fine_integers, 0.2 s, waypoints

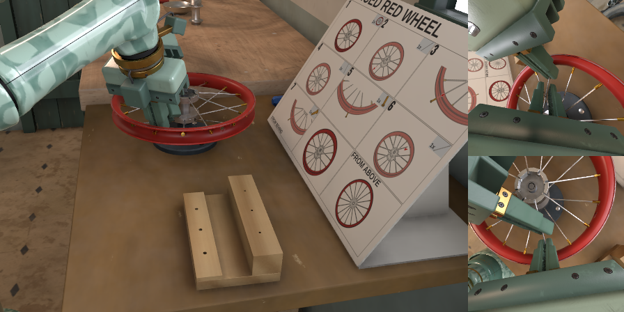R 539 131 75, 3 34 -94, 100 -8 0, 2. L 543 166 81, 53 -51 -68, -70 19 -68, 10. Base. Camera 806 -489 406, -19 84 -50, 97 24 3
53944,13118,7490,-21119,-19582,-3817,242,54314,16565,8078,-14973,22823,-11563,1028,0,0,0

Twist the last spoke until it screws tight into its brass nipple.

53976,12935,7474,-21123,-19547,-3793,96,54452,16772,7798,-20878,24560,-7227,1028,33,-15,7
